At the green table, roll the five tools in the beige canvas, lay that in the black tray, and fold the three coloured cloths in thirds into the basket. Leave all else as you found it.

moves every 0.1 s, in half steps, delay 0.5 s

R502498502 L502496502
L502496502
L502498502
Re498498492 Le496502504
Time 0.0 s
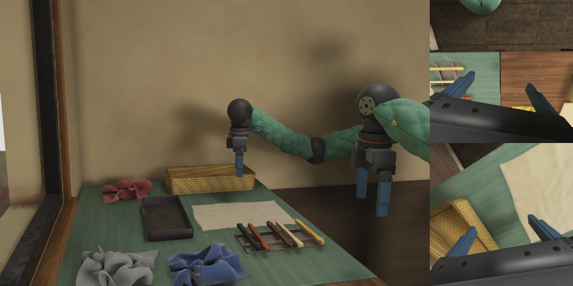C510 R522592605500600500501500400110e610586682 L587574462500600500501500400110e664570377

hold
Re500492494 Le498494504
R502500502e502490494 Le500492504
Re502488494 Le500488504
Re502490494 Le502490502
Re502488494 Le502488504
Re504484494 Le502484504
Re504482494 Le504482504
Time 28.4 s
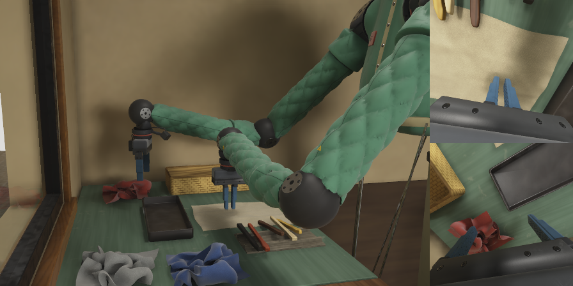C510 R440592589500600500501500400110e552561642 L513613563499600500403499476012e552563443

hold
hold
L502498498
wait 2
L506484494502500500509
L508470490502500500515
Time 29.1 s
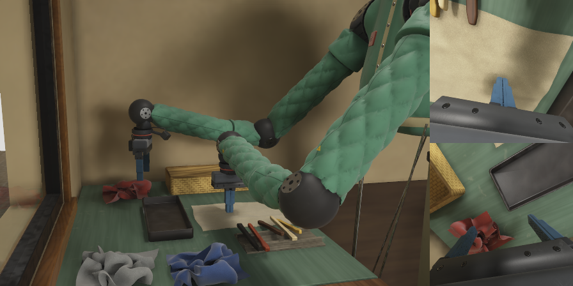C510 R440592589500600500501500400110e552562642 L513615563500600499403500476000e552563443

L511464485
L513468485500500500505
L517474481
L517480479500500500503
L519486475
L521488471500500500503
L527490467
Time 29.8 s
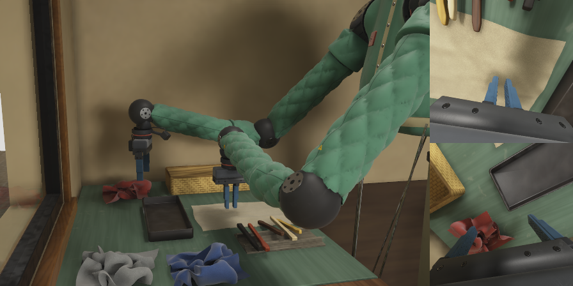C510 R440592589500600500501500400110e552562642 L515609560500600500403500476020e552562440

L528490463
L532492459
L534492454500500500504
L540494448
L542494444
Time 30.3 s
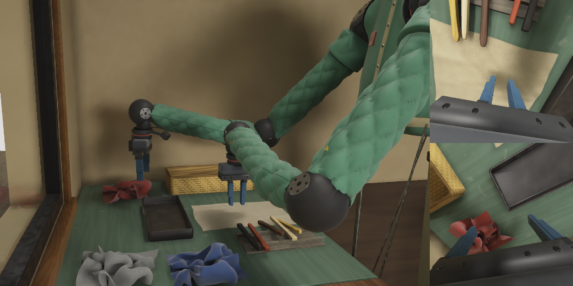C510 R440592589500600500501500400110e552562642 L520605554500600500403500476026e555561433

L545496440
L547496438
L549498434
L547496436
L530496459
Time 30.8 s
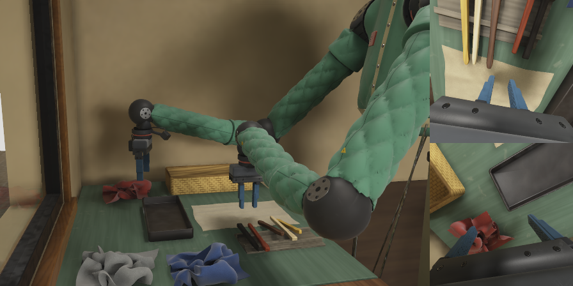C510 R440592589500600500501500400110e552562642 L529604542499600500403500476030e562560421

L513498485
hold
hold
hold
hold
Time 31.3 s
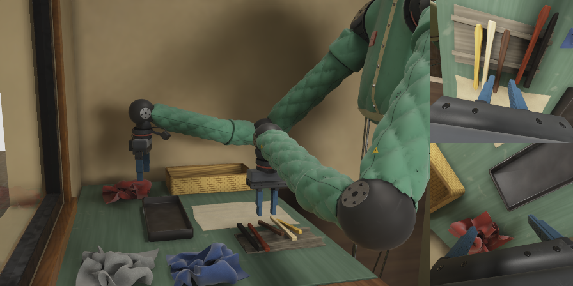C510 R440592589500600500501500400110e552561642 L540603527499600501403499476030e572556405

L502498502
hold
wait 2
L502504504494498498500
L504510504488498497497
L504514506486498497500
